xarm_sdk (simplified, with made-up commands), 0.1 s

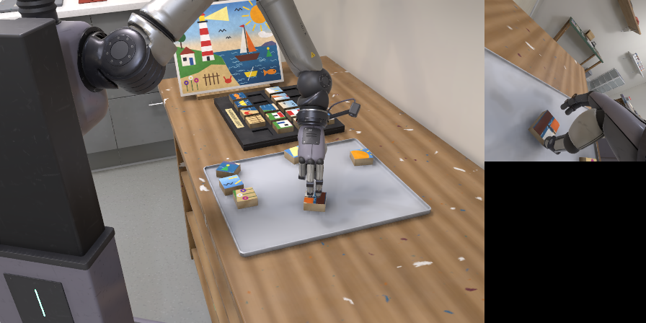R 121 -497 59, 0 0 -100, -100 -7 0, 51, tips 13 7 105, 20 71 105, 5 71 105, -8 34 55. Base. Camera -721 -599 610, 83 25 -51, 26 -96 -5
arm.set_servo_cartesian([120.8, -497.1, 59.5, 179.9, 0.1, -86.2])
arm.set_gripper_position(540)
arm.move_thumb(12.7, 7.1, 104.6)
arm.move_index(20.1, 70.9, 105.2)
arm.move_middle(5.2, 71.0, 105.0)
arm.move_ring(-8.2, 33.5, 55.5)
base.move(0.0, 0.0, 0.0)

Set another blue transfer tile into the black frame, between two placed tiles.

arm.set_servo_cartesian([120.1, -497.3, 59.1, 180.2, 0.2, -86.3])
arm.set_gripper_position(543)
arm.move_thumb(12.8, 7.2, 104.6)
arm.move_index(20.0, 70.7, 105.2)
arm.move_middle(5.1, 71.2, 105.0)
arm.move_ring(-8.2, 33.5, 55.6)
